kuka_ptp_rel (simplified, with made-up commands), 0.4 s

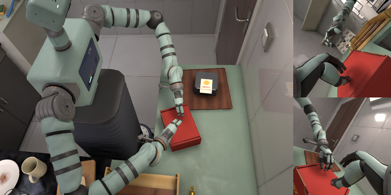R joints 26 65 -46 113 114 -18 -29, 425 -144 972, 12 57 -81, 63 58 51, 46, tips 13 10 105, 18 69 105, 4 69 105. L joints 64 39 -90 91 14 2 48, 451 -37 898, 19 -43 -88, -21 86 -46, 18, tips 13 -24 104, 18 -55 105, 3 -55 105. Torso joints 327. Base. Camera 472 -558 1873, -17 52 -84, 98 13 -12

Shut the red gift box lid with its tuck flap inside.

R: PTP_REL {A1 0.13, A2 0.08, A3 0.11, A4 -0.02, A5 0.13, A6 -0.14, A7 0.09}
R: GRIP(46.2)
L: PTP_REL {A1 0.88, A2 1.12, A3 0.41, A4 2.05, A5 -20.11, A6 -1.16, A7 21.48}
L: GRIP(27.2)
